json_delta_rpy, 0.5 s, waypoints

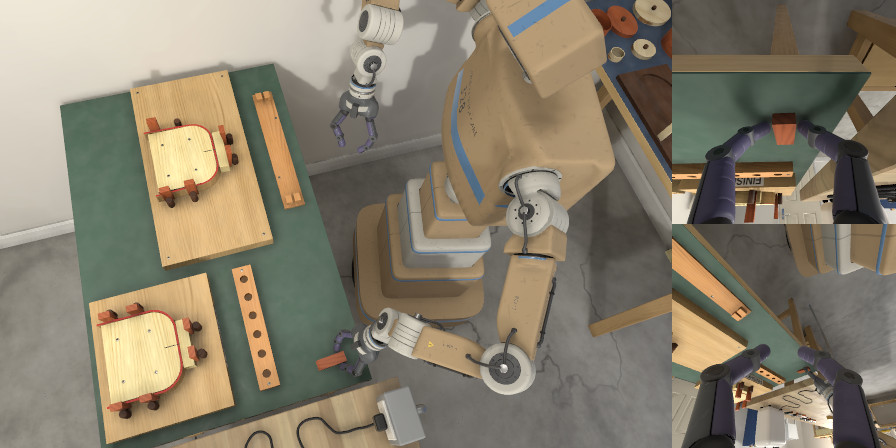R 358 -2 242, 8 37 -93, -92 39 7, 31, tips 0 -24 146, 0 24 146. L 389 476 10, 45 14 -88, -30 95 0, 31, tips 0 24 146, 0 -24 146. Base. Camera 488 656 1327, -7 -38 -92, -100 4 6

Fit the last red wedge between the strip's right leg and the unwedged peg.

{"right": {"position": {"x": 0.1, "y": 0.2, "z": -0.1}, "rotation": {"roll": 0.0, "pitch": 0.1, "yaw": 0.0}, "thumb": {"thumb_x": 0.0, "thumb_y": -0.1, "thumb_z": 0.0}, "index": {"index_x": 0.0, "index_y": 0.1, "index_z": -0.1}}, "left": {"position": {"x": -0.1, "y": 0.0, "z": -0.1}, "grip": 0.07, "thumb": {"thumb_x": 0.0, "thumb_y": -7.3, "thumb_z": -1.4}, "index": {"index_x": 0.0, "index_y": 10.4, "index_z": -2.3}}, "base": {"forward": -0.2, "left": 0.0, "turn_left": 0.0}}
